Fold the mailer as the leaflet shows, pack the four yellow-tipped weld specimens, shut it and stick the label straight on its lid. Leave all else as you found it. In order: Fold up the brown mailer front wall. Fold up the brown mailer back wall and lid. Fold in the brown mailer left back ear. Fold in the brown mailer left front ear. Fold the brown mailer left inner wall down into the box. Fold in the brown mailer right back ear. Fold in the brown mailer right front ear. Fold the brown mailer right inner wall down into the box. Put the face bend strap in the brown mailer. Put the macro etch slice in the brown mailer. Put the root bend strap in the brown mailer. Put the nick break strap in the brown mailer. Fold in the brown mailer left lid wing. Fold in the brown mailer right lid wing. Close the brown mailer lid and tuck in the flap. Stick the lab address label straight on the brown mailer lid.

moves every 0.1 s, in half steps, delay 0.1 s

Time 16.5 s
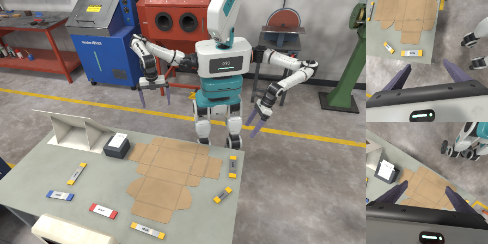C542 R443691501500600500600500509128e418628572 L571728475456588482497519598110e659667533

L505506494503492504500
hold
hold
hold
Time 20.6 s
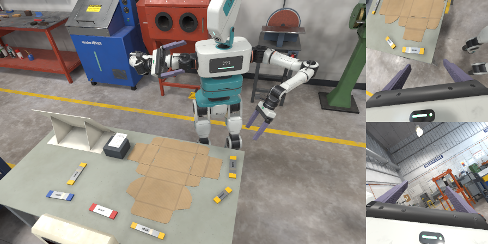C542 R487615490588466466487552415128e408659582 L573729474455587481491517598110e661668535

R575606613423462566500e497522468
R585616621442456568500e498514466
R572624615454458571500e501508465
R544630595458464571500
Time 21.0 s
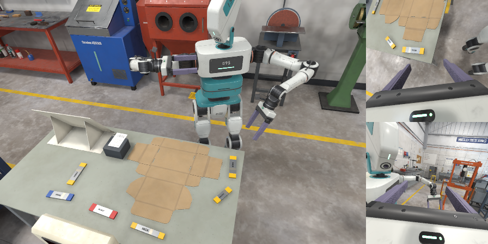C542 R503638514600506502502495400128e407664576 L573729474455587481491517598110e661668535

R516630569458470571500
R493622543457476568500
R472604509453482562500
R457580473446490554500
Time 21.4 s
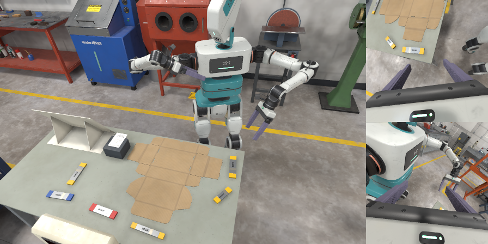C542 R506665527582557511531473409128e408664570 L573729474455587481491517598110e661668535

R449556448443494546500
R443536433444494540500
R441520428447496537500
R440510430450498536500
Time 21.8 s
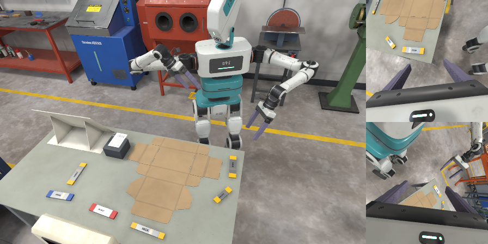C542 R494676515558580485548451427128e408664567 L573729474455587481491517598110e661668535

R442498435454498536500
R441490442459498536500
R445484448462500533500
R447478453466502530500
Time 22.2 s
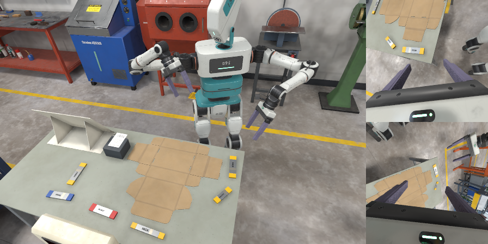C542 R481676502536583458564445446128e408663567 L573729474455587481491517598110e661668535

R451476459469502528500
R457474464473502525500
R460474472476504522500
R465474477482504520500
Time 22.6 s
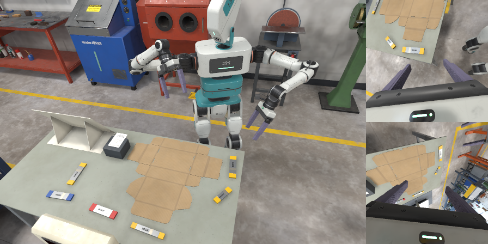C542 R471670493519578440574449457128e408663567 L573729474455587481491517598110e661668535

R469478481485502517500
R476482485487502514500
R481484489489502510500
R487488494492502507500
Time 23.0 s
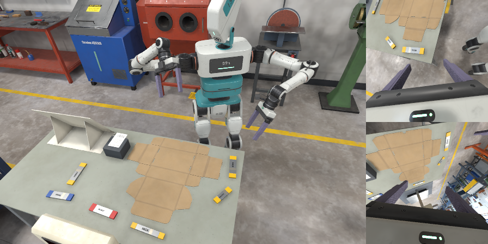C542 R465665489509572431579453461128e408663567 L573729474455587481491517598110e661668535

R493494497
R497498496499500502500
hold
hold
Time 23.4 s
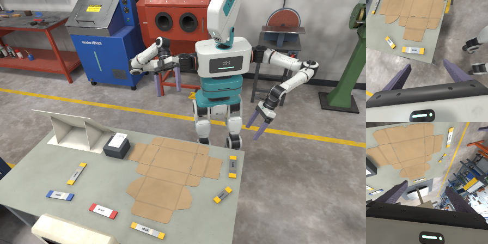C542 R463664488507571430581455462128e408663567 L573729474455587481491517598110e661668535

hold
B498500497
B491500488
B479500475
R497498507 B467501461
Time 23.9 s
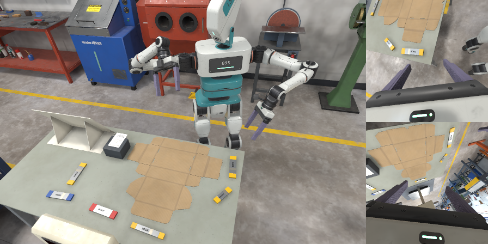C542 R461664492505571430580455460128e408663570 L570730475454587482493517598110e660668535

L496496505 B458502449
B451503439
B445503432
B441504428
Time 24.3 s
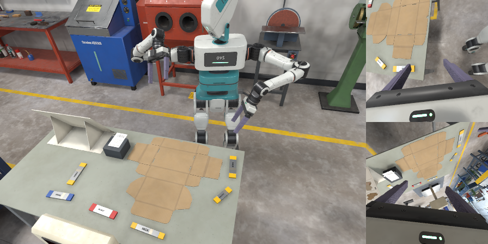C542 R444664527493571430572455447128e405663608 L549729492452587490510517598110e649668536

R500500504500502500500 B440504427
L500500500 B442504429
R501500498500500500500 B446504433
B452503440
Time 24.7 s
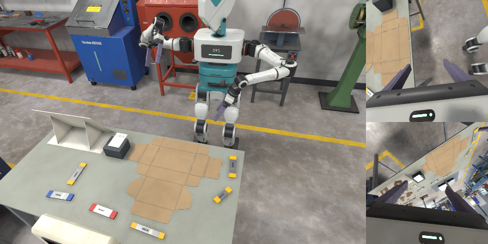C542 R432664577478571433558454433128e411663664 L526729520451587500531517594110e633668540

L503500499 B460502450
B470501463
R501502494 B481501476
L502502496 B492500489
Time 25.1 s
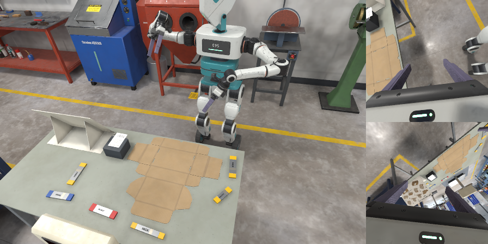C542 R430664609469570436549454426128e423663702 L516729539452587507543517588110e623668545

R501502494 B504500491
B514500480
B523499463
R496500500 B531498449
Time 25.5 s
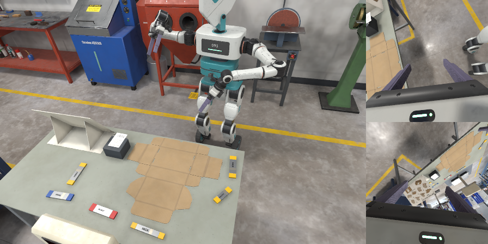C542 R427664612465571438545455423128e425663707 L509729539452587509548517586110e619668542

R496500503 L496500500 B537498439
B541498432
B542497431
B540497433
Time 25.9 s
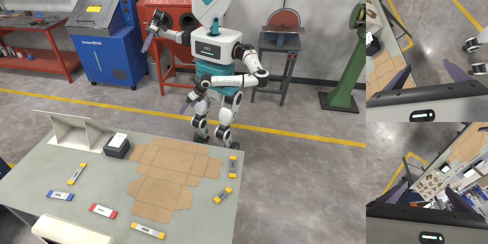C542 R412664623454571446529455416128e427663716 L478729535454587518563517576110e588668519

B535498440
B529499451
L502500501499500502500 B521499464
L503500499 B512499480
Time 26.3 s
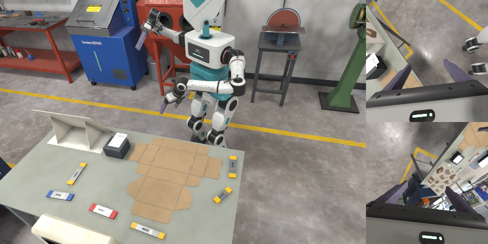C542 R400664636446571454515454412128e432663725 L451729538458587526575517564110e554668502

R500500500 B506500496
L504498500 B508500512
R502500496 B517500526
R498502495 L500502496 B529501539
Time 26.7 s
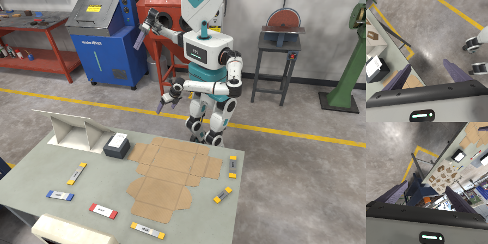C542 R397664633446570454515454412128e430663724 L448729535458587525575518564110e548669499

R496502494 B538502550
L500502496 B545503560
B550503567
R499500497500498500500 B554503572
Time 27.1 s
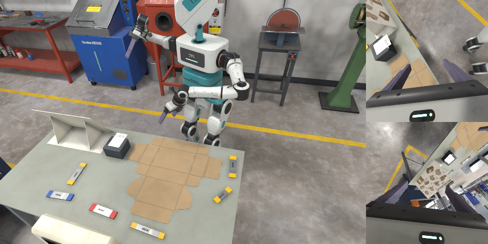C542 R386664599454571446529454416128e406663697 L452729511454587518564518575110e556669492

B555503574
B553504572
B550504568
B546503562
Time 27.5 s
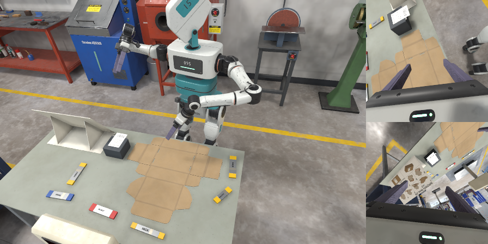C542 R379664550468571437547454425128e378663651 L464729479451587508546518587110e570669484

B539502553
B531501542
R502498505 B521501530
B511500516
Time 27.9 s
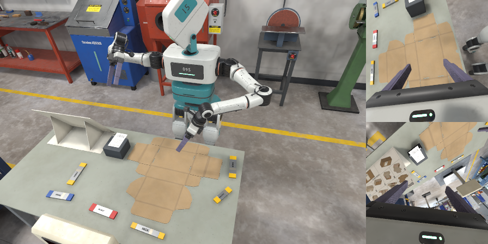C542 R382664516478571433558455432128e364663613 L476729459451587501532517593110e581669480

R499498506500502500500 L498498504
L496498503
hold
hold
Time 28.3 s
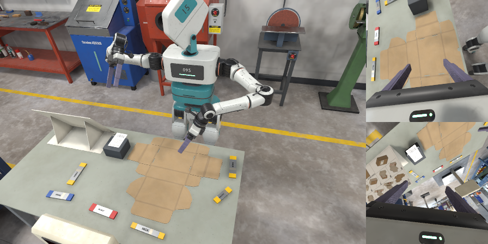C542 R382664514478571433559455433128e362663607 L477729458451587500531518594110e582669479

hold
R527534484504508491460 L487510499502500501460
R555568466511516481460 L476520500506500501460
R567582456513520477460 L472526498507500499460
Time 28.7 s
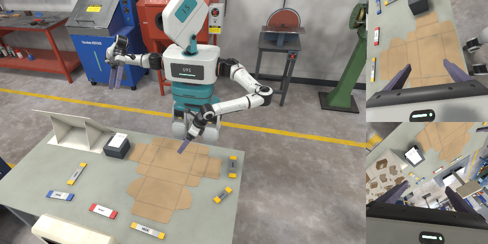C542 R386669512479573436554453430128e362663604 L475730458450587501531517594110e581669479

R567580456513520477500 L473524496506500501500
R569578462512520479460 L472522498506500501460
R569578462514522480460 L472522498506500501460
R567580461514522480462 L472522498506500501460
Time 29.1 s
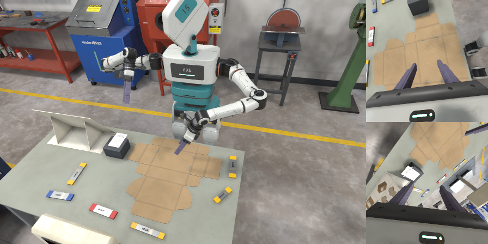C542 R401687502482582446534454418088e360665582 L469736457451587506531511594068e575672476

R567580461513522482500e523516409 L472524498506500501460
R568578468513524482500e523508422 L472522498506500501464
R571578476513524482500e527510429 L474522499506500501500
R576580489513524482500e532520431 L476522500505500503500
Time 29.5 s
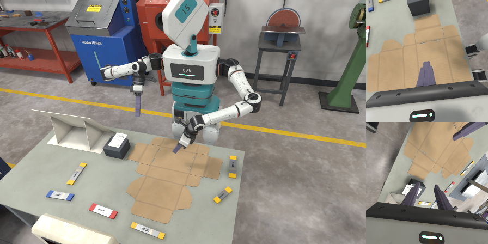C542 R416704494486590458512460409050e364669561 L463741457450586510531506595000e568675475

R579580502515524483500e531514439 L477520498505500503500
R579576510514524484500e533516443 L479518497504500500500
R579576515513524486500 L480516500504500500500
R580578518515526487500 L482518500504500500500
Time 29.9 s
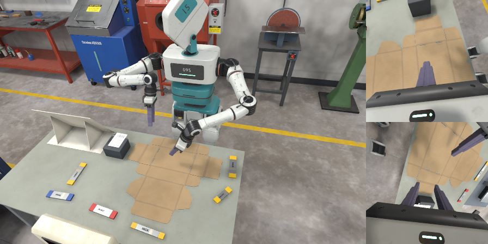C542 R433722495490595471491470405050e372672547 L458745456450585514531503595000e562678475

R580576518515526487500 L484516497504500502500
R580576518518528486500 L487516499504500502500
R576574516518528486500 L491514500
R563562512513522491500 L493514501
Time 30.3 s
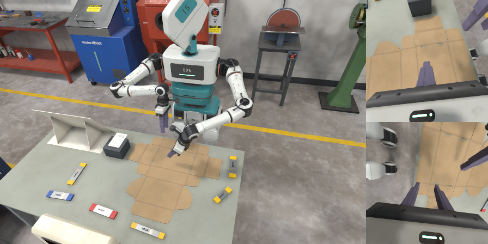C542 R450738498494599485469484406050e383683535 L455749456449585517531500595000e558681475

R545548508509514495500 L496514498
R528538502504508497500 L496512498
R513532500501502498500 L496512500
R505522498 L497508501
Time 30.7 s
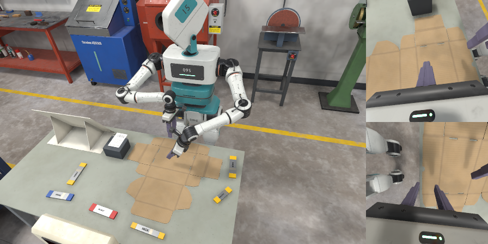C542 R459749500496600491459490409050e391690530 L454751456449585517531500595000e556683475

R504512500 L500504500
R502504501
hold
hold
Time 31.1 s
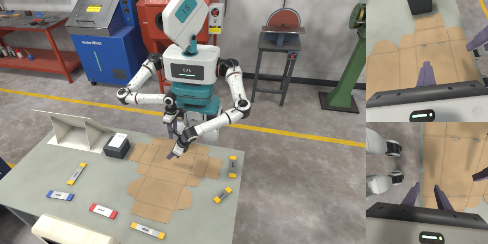C542 R460751500497600491459490409050e391692530 L454752456449585517531500595000e556684475

hold
L503534499501500498500
R500506500 L503564499
R500538496501498503500 L502562501
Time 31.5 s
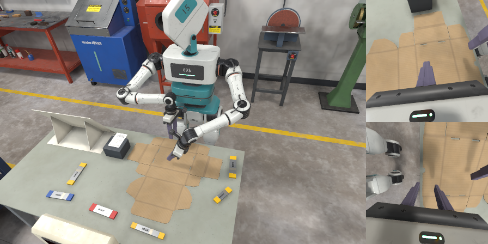C542 R460751500497600491460490409050e391692530 L454757456450585517531499595000e556685475

R500570496 L502538501
R501566498501498503500 L507524503
R499544497 L512530508
R497520488 L515540511
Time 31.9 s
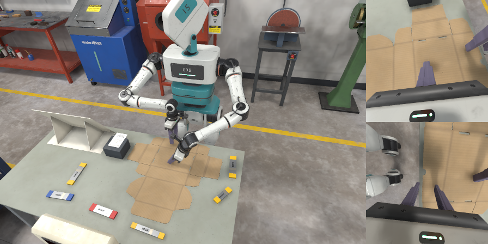C542 R460763499495600492461490408050e393696531 L454763456449584516531501595000e555689476

R493506481 L519548516501500494500
R491504472 L519550516
R489504466
R490500473
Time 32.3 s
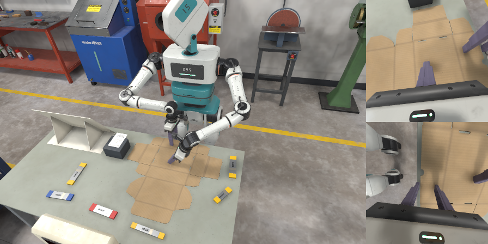C542 R459764497496600493462492408051e393697531 L454763456446583514530503595000e557690477

R492496479
R492484479
R490470478
R489456471
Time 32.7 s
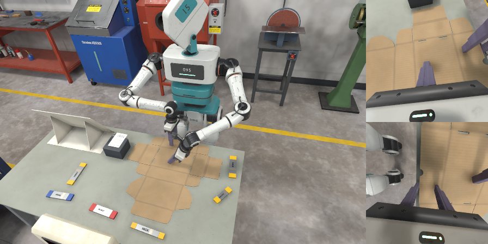C542 R459763497496600494462493408052e393696531 L454763456446583514530504595000e557690477

R489452471493502501500
R498476495488500501500
R506510520484496501500
R510536527486490502500 L519550516505502489500
